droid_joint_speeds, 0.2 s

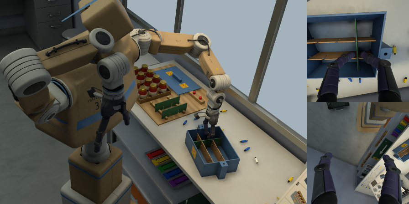R joints 153 31 -104 118 -84 56 83, 266 -221 510, 0 0 -100, 0 100 0, 126, tips 0 -74 146, 0 74 147. L joints 79 55 -110 88 -60 -6 79, 365 421 93, 1 0 -100, -73 68 -1, 14, tips 0 15 146, 0 -15 147. Torso joints 650. Base. Camera 741 -852 1222, -39 71 -59, 85 53 7

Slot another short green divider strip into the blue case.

[0.02, -0.01, -0.01, -0.03, -0.02, 0.02, -0.03, 0.00, 0.000, 0.000, 0.000, 0.000, 0.000, 0.000, 0.37, 0.60, -0.05, 0.77, -0.28, -0.06, 0.21, 0.88, 0.000, 0.000, 0.000, 0.000, -0.005, 0.000, -0.008, 0.000, 0.000, 0.00]
